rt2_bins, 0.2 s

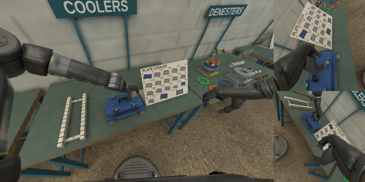R 266 -331 312, 0 0 -100, 69 72 0, 36, tips 15 21 124, 23 72 125, 6 72 125, -10 40 66, -21 39 60. L 444 -1 175, 0 1 -100, -74 68 1, 18, tips 15 -24 124, 15 -70 126, 6 -44 74, -10 -40 66, -22 -39 59. Base. Head -3 46. Camera 71 -7 627, 69 -3 -72, -5 -100 0

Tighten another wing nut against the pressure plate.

0 128 128 128 128 128 128 159 128 128 128 128 128 128 128 128 128 128 128 128 128 128 128 128 128 128 128 128 128 209 128 128 128 128 128 128 128 128 128 128 128 128 128 128 128 128 128 128 128 128
